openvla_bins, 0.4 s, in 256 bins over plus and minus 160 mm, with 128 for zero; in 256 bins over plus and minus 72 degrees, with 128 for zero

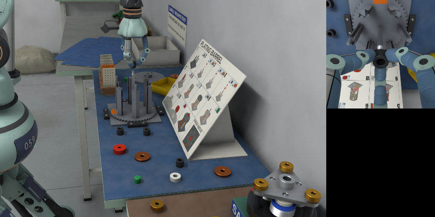R -101 -158 1177, -3 90 43, 30 -40 86, 16, tips 0 -16 146, 14 8 146, -14 7 146. Base. Camera 556, 3 -90 -43

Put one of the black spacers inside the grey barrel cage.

127 144 135 128 128 128 2 128 128 128 128 128 128 128 128 128 128 128 128
